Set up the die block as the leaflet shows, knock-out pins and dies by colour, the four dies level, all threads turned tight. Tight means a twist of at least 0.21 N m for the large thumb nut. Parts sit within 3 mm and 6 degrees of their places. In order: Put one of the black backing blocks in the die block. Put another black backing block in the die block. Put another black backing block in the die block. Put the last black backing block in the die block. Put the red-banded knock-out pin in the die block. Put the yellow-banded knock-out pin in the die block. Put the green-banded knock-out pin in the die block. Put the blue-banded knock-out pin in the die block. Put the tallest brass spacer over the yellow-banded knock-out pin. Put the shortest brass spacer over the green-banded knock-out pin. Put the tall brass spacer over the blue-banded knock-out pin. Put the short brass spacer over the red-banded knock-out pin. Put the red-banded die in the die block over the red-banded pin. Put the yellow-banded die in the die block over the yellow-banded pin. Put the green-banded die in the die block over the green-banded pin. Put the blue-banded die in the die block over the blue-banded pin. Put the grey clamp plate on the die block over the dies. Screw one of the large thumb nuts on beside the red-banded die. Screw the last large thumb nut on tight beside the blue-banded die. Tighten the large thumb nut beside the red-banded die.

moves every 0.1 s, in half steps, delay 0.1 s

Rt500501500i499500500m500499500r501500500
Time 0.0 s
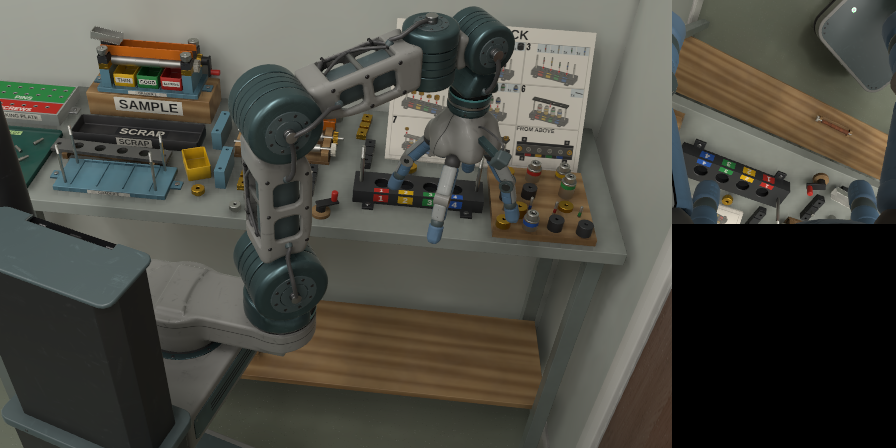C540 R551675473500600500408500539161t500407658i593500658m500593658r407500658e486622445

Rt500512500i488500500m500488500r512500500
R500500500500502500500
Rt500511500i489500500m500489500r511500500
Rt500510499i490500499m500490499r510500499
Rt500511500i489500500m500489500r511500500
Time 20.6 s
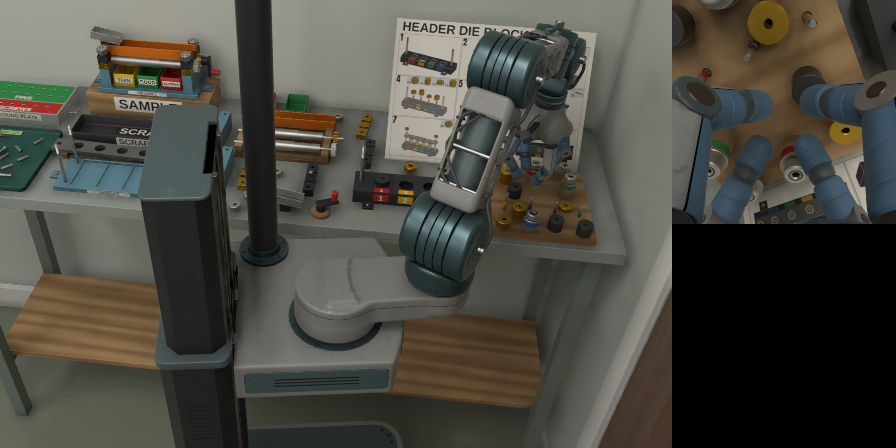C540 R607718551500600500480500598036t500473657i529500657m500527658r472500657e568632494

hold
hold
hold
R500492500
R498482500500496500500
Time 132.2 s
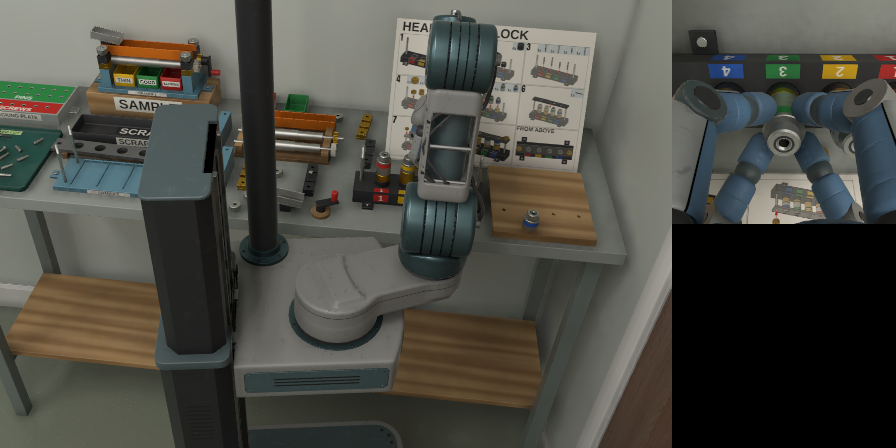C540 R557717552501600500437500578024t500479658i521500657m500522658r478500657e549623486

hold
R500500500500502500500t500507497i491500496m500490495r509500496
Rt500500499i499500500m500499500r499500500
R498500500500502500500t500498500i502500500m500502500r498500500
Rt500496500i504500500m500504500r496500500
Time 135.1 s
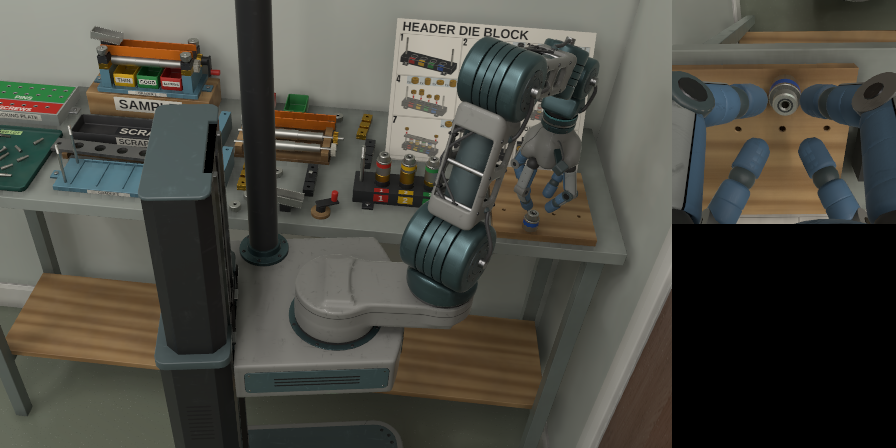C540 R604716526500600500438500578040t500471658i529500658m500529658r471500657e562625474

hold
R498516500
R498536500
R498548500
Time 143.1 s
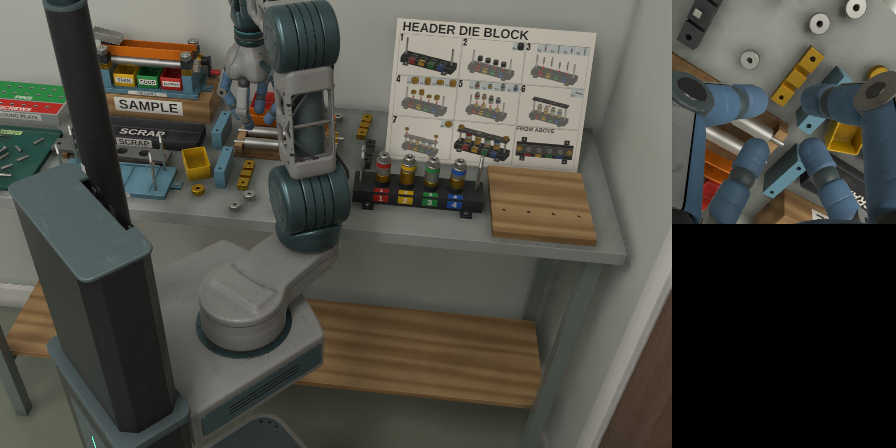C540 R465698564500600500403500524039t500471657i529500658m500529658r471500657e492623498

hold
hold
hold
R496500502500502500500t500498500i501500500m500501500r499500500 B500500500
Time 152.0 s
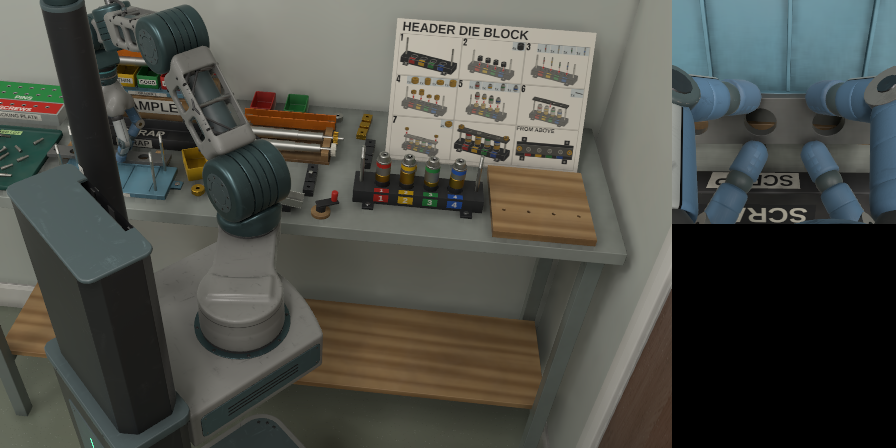C540 R389731577498600490436506576048t500465655i534500656m500532656r469500655e438644534

Rt500505499i487500495m500488495r511500495
Rt500493502i505500501m500506501r493500501
Rt500489503i512500502m500514502r486500502
Rt500487503i514500502m500516502r483500503
Ri514500502m500515501
Rt500498500i505500500m500506500r495500500
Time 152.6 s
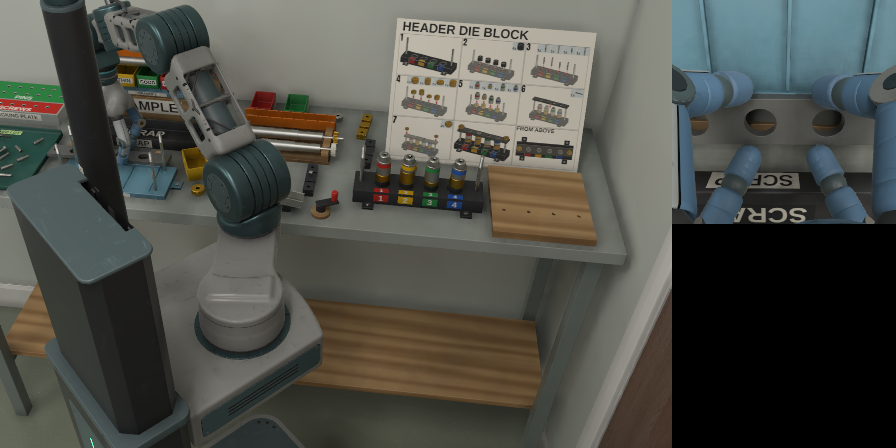C540 R389731577498599490435506576071t500454658i544500657m500544658r456500657e438644534

Ri501500500m500501500
R498502500i498500500m500498500r501500500
R492506497498502498500t500501500r501500500
R488510497498504496500m500498500
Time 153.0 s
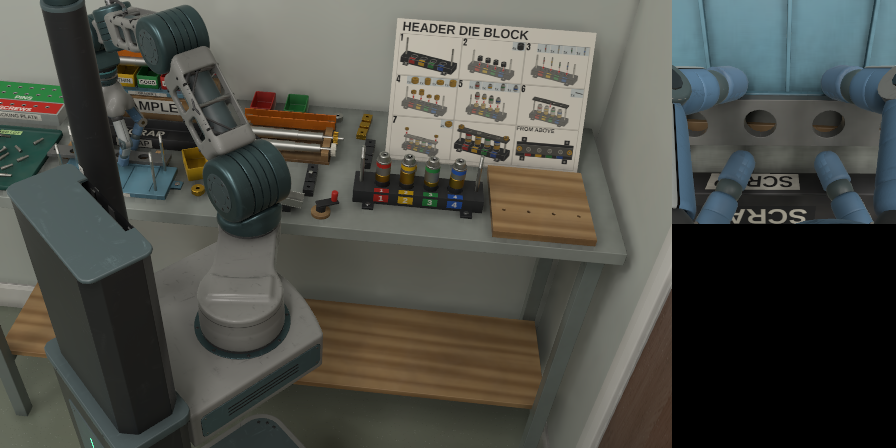C540 R388731577498599490436506576074t500454657i547500657m500547658r454500657e437645535

R490512497
R496508498t500505500i495500500m500495500r505500500
R500504500m500495500
Rt500505500i495500500m500495500r505500500
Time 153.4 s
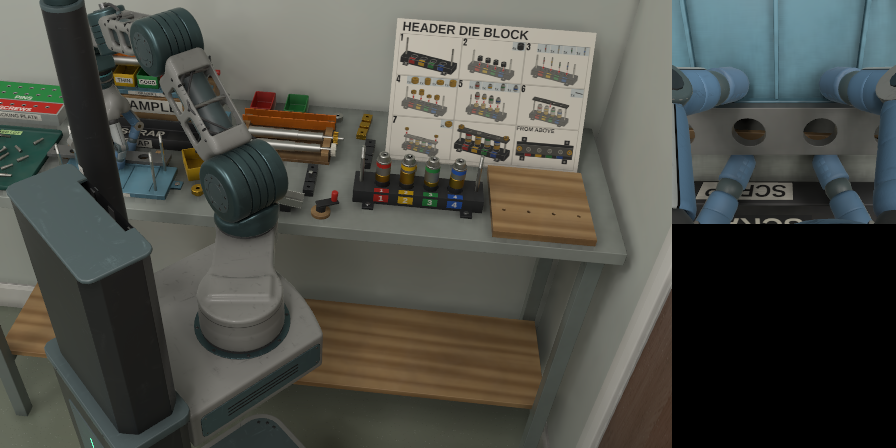C540 R387733577499599489437508577069t500456658i545500658m500544658r456500657e435646535

Rt500505500i495500500m500495500r505500500
R500504500500500500500t500505500i495500500m500500499r499500500
Rt500505500i495500500m500501500r499500500
Rt500505500i495500500
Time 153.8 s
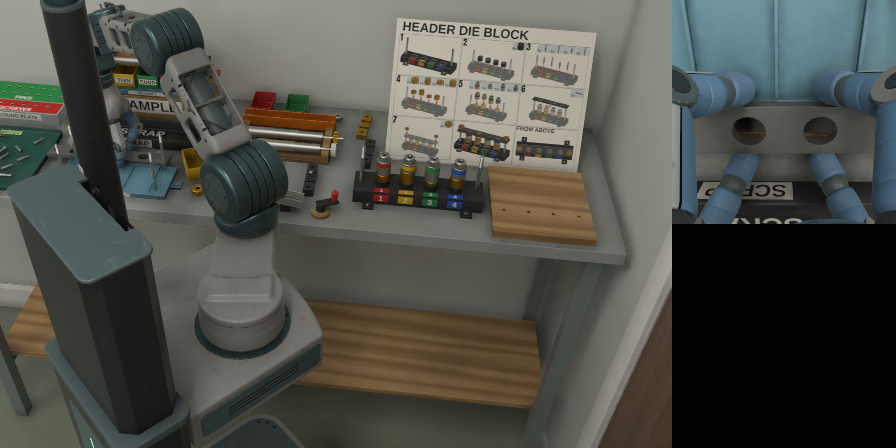C540 R387733577499599489437508577062t500461658i540500658m500542657r458500658e435646535

R500504500t500501500i495500500
Ri494500500
Ri494500500
Rt500501500i499500500m500499500r501500500
Rt500510497i486500495m500486496r514500496
Rt500518493i474500489m500473491r527500491
Rt500523490i465500483m500465485r535500485
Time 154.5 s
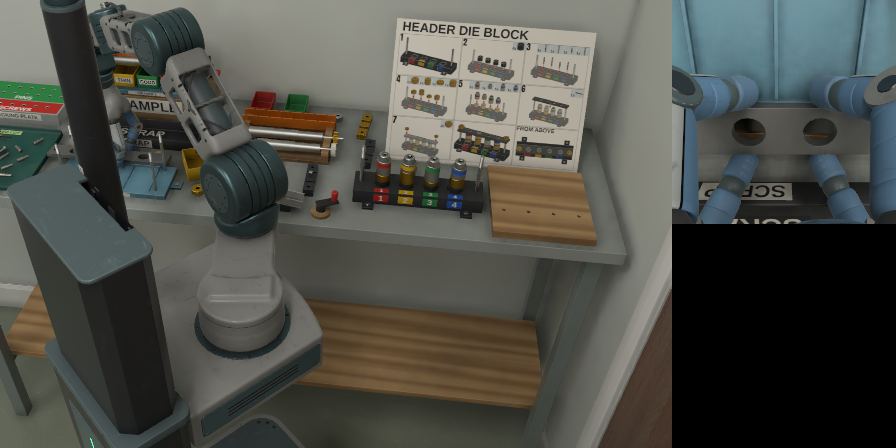C540 R387733577499599489437508577057t500464657i536500657m500540657r460500657e435646535

Ri467500484m500467486r533500486
Rt500520492i468500485
R502500502
R502494502
R502488502
R500482502504500500500
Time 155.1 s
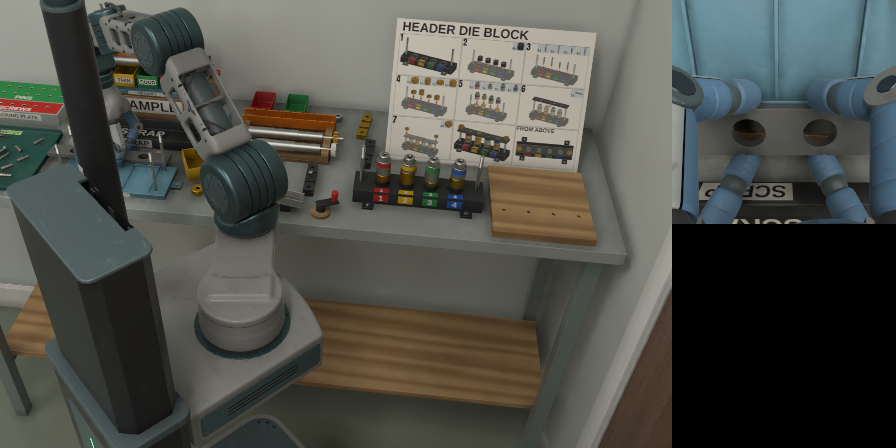C540 R387733577499599489437508577055t500465656i535500656m500540657r460500657e436645535

R500476504506500500500
R501472508510500499500
R501466510512500497500
R501466510512500497500
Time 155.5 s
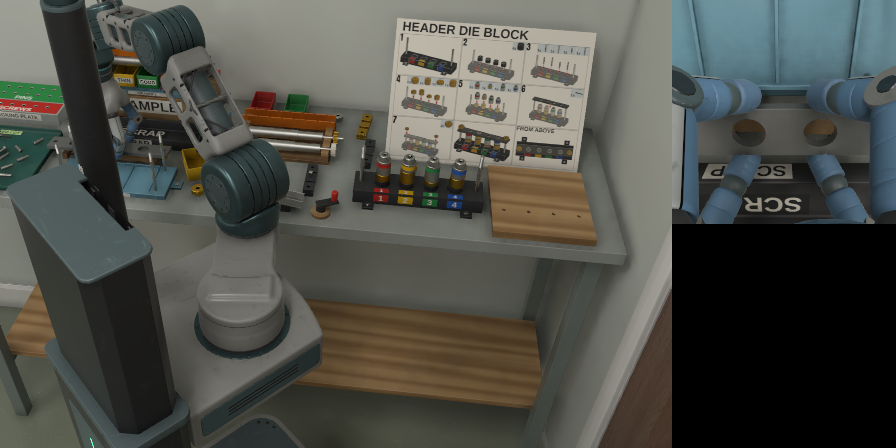C540 R387728579500600495437503578055t500465656i535500656m500540657r460500657e436643532

R499472508510500499500
hold
hold
hold
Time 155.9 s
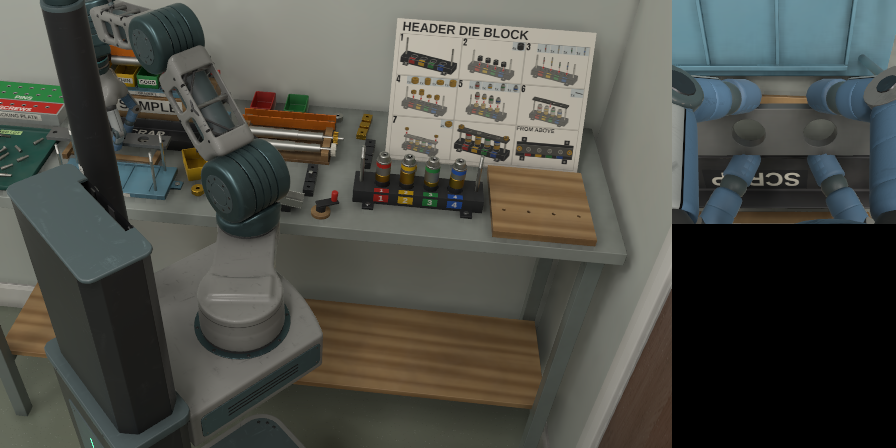C540 R387724580500600500437500578055t500465656i535500656m500540657r460500657e436642530

R500466498
R500434498
R502406500
R508400499
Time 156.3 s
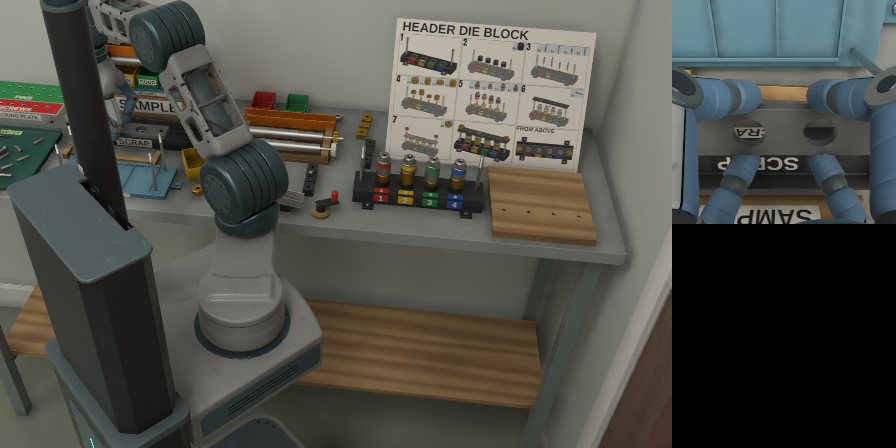C540 R387713580500600500437500578055t500465656i535500656m500540657r460500657e437639529

R541418493
R577444484
R604466482
R608478480
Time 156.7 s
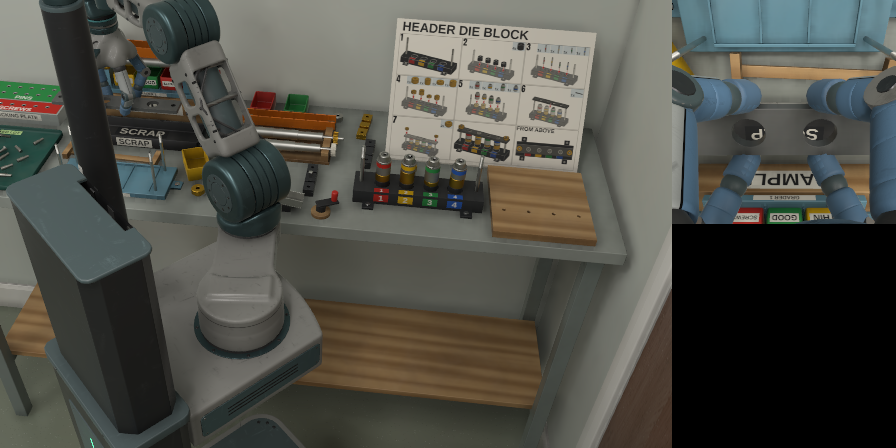C540 R401700578500600500437500578055t500465656i535500656m500540657r460500657e449632523

R606488480
R608490480
R610492480
R608492480
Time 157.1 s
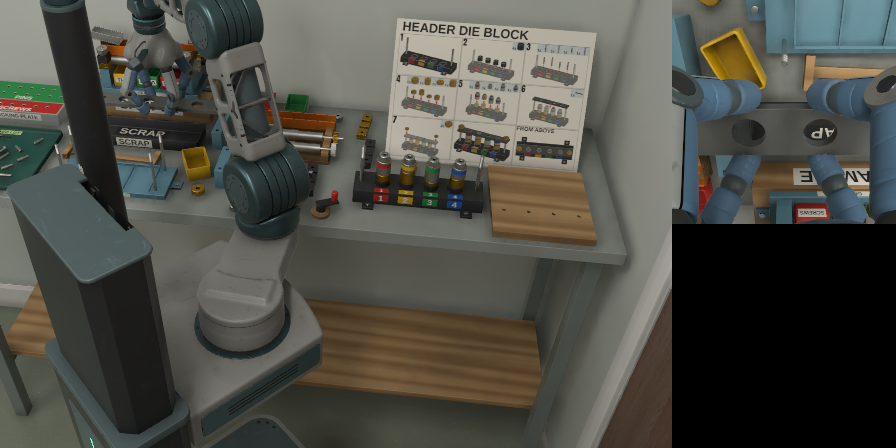C540 R425699574500600500437500578055t500465656i535500656m500540657r460500657e466626515

R606492480
R608490480
R608490480
R608492480
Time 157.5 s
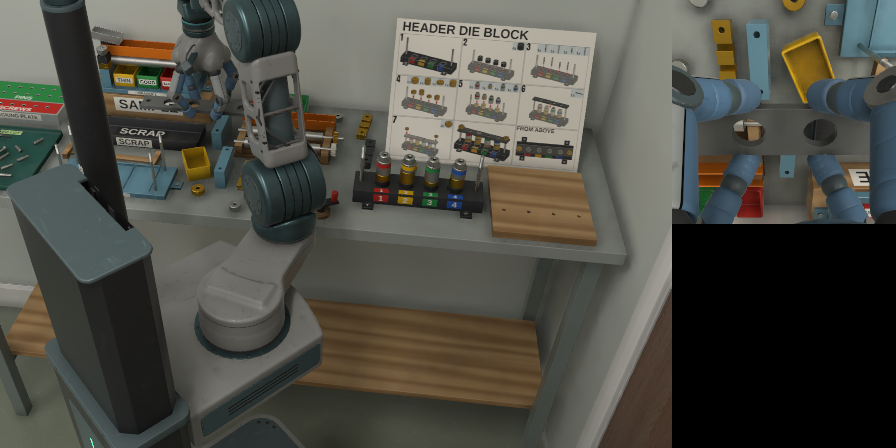C540 R448697570500600500437500578055t500465656i535500656m500540657r460500657e481623506

R608492480
R608492480i469500486m501467486
R608492478
R606492480e547498463
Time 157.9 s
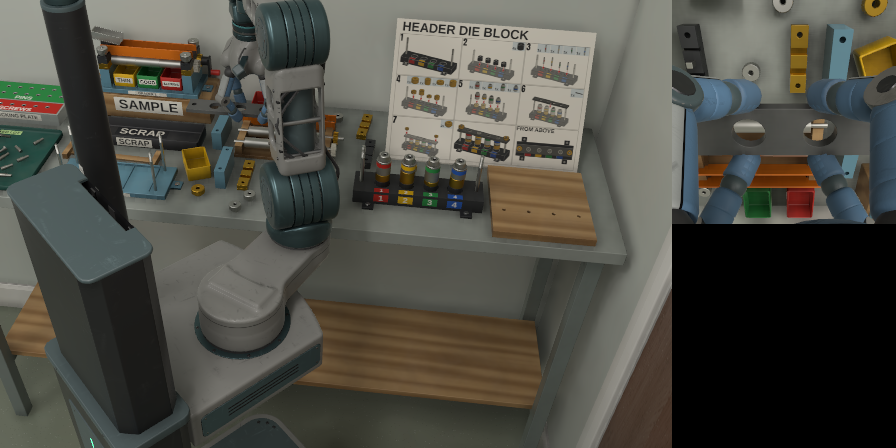C540 R472697566500600500437500578055t500465656i535500656m500540657r460500657e491622497

R606490480
R608490480
R608492480
R608492480
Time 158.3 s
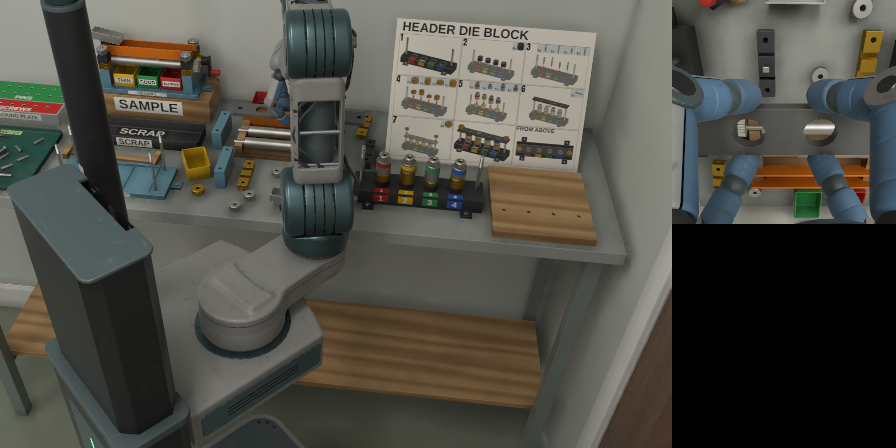C540 R495695562500600500437500578055t500465656i535500656m500540657r460500657e500622490

R608492480
R606492480
R606494480
R606494480
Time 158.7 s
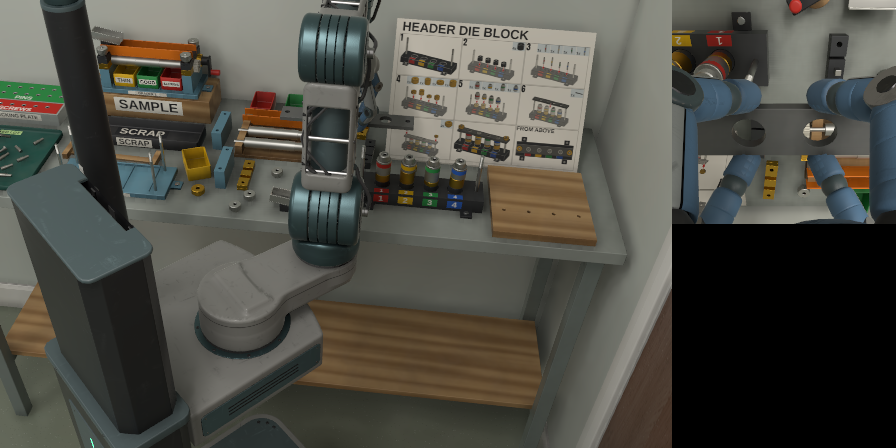C540 R519694558500600500437500578055t500465656i535500656m500540657r460500657e506622487

R608498482
R606504482
R602514481
R594522483
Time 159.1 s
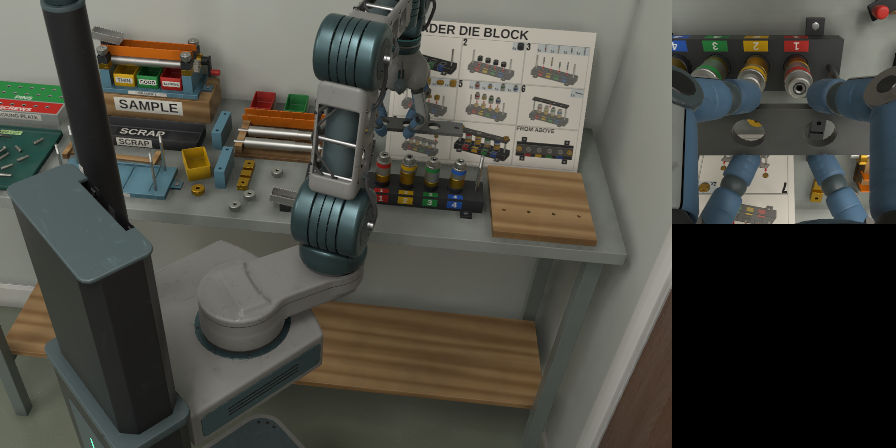C540 R542696554500600500437500578055t500465656i535500656m500540657r460500657e513624488

R565532487
R537534493
R512520497t500519493m501467485
R502504500
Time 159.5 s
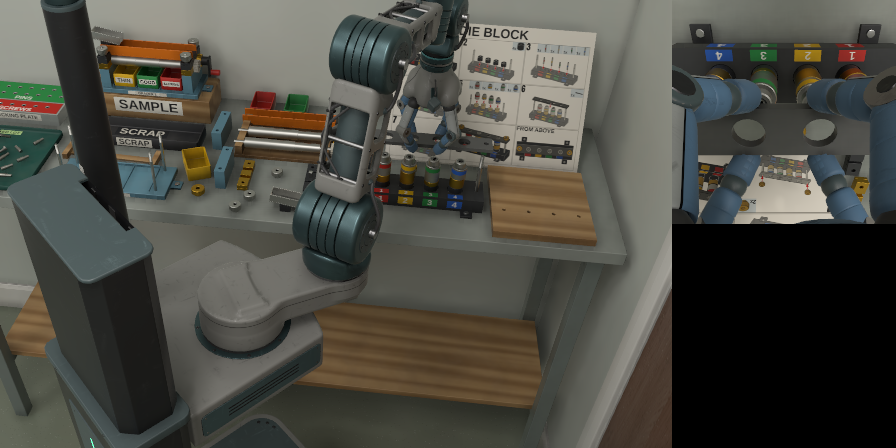C540 R552703552500600500437500578055t500465656i535500656m500540657r460500657e518625490

hold
hold
hold
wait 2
R498496500
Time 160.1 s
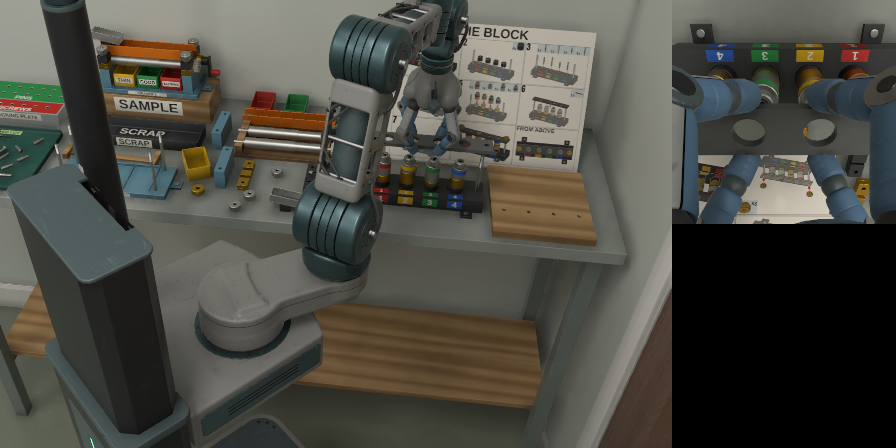C540 R552703552500600500437500578055t500465656i535500657m500539657r460500657e517625490

hold
Rm501467485
Rm501467485r533500486
Ri470500487m501467485
R496498502m501467485
R494502502m501467485
R496504502m501467485
R498506500m501467485
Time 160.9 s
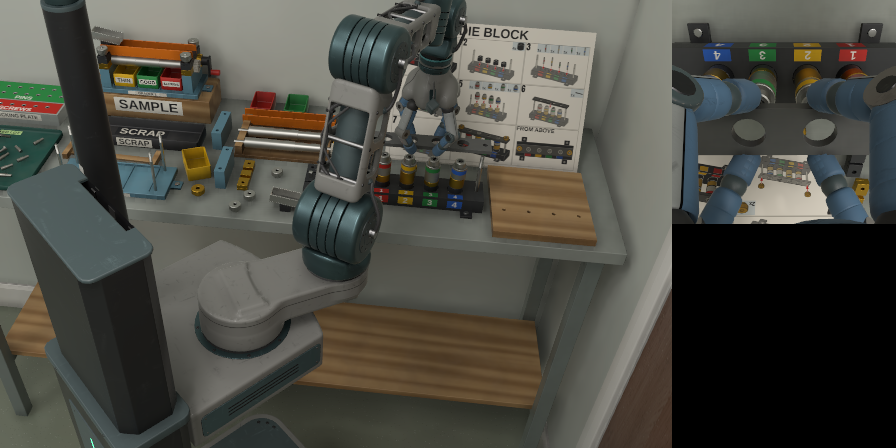C540 R551704553500600500437500578055t500465656i535500657m500539657r461500657e517625490

R500508500m501467485
R500508500500502500500m502467485
R500506498m502467485
R500506498m502467485
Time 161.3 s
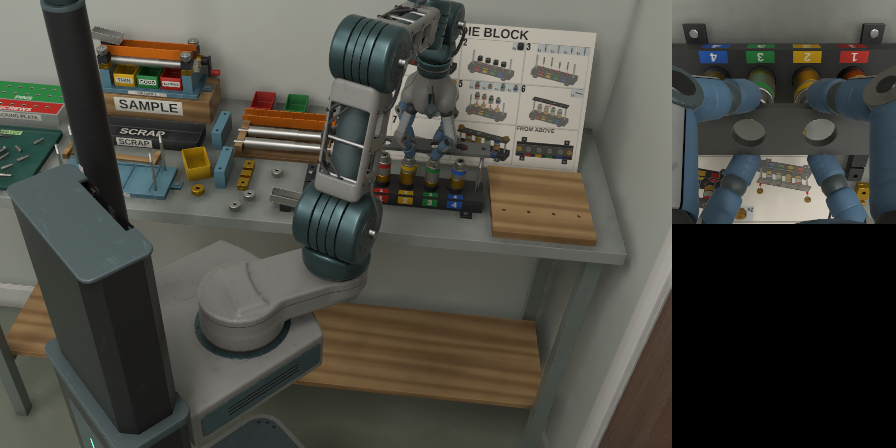C540 R551706553500600500438500578055t500465656i535500657m500539657r461500657e517625491

R500508500m502467485
R498508500m502467485
R498508500m502467485
R500508498i469500486m502467485
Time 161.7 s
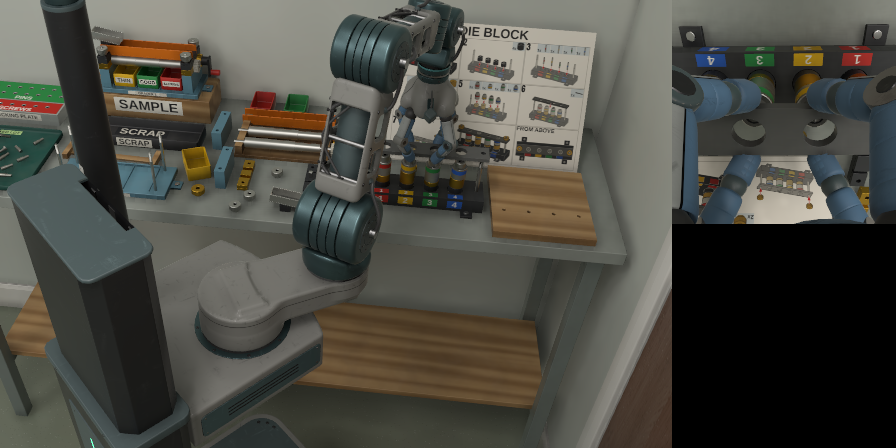C540 R551708553500600500438500578055t500465656i535500657m500539657r461500657e518625491

R500508498m502467485
R500508500m502467485
R500508500m502467485r533500485
R500508500m502467485
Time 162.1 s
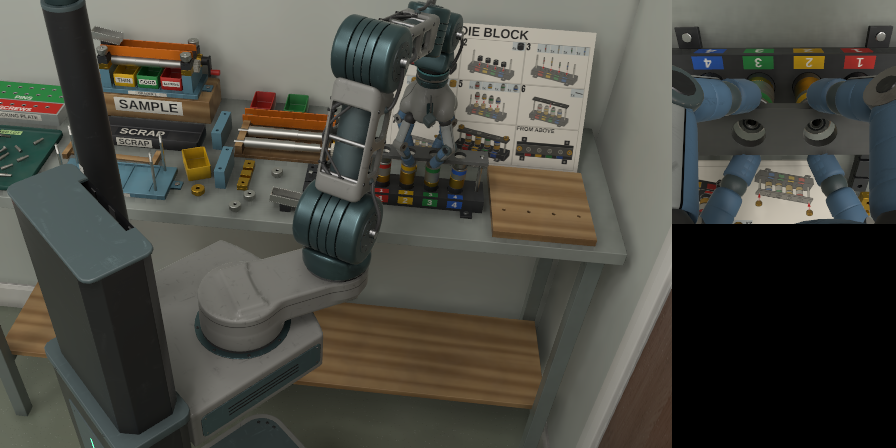C540 R551711553500600500438500578055t500465656i535500657m500539657r461500657e518626492

R500508498m502467485
R498508498m502467485
R498508498m502467485
R500506500m502467485
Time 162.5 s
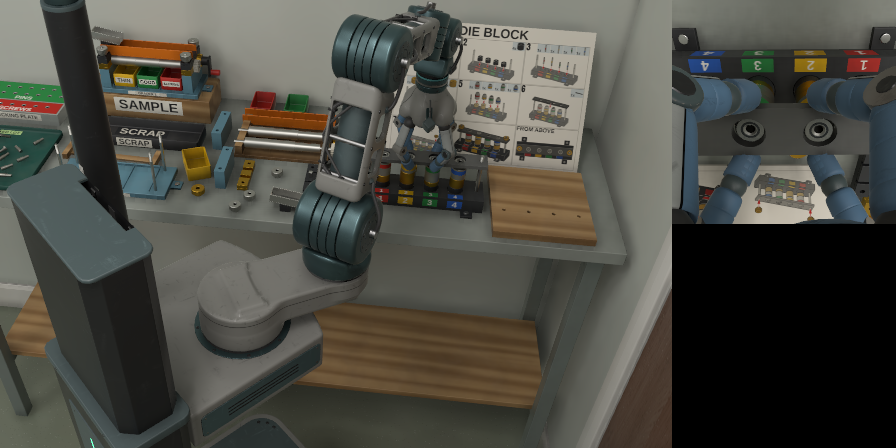C540 R551714553500600500438500578055t500465656i535500657m500539657r461500657e518626492

R500502500m502467485
Rm502467485
Rm502467485
Rm502467485
